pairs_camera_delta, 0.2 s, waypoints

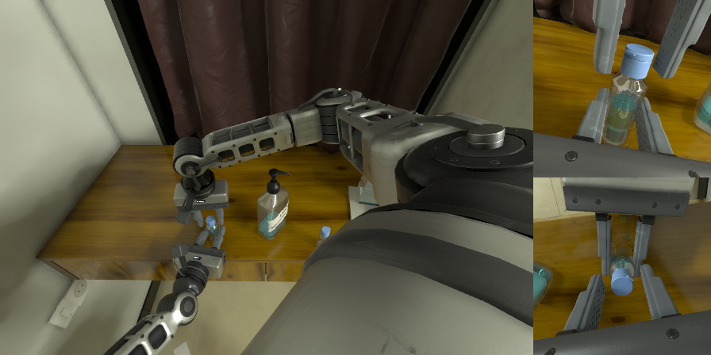R -143 109 574, 0 71 71, -99 8 -8, 40. L -142 144 616, 17 -57 80, 98 12 -12, 29. Base. Head -48 45. Camera 1337, 0 -71 -71

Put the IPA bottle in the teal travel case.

R: position x=-1 y=+0 z=+0 rotation rx=+0.0 ry=-18.7 rz=-18.8 | L: grip=-6 | base forward=+0 left=+0 turn_left=+0.0
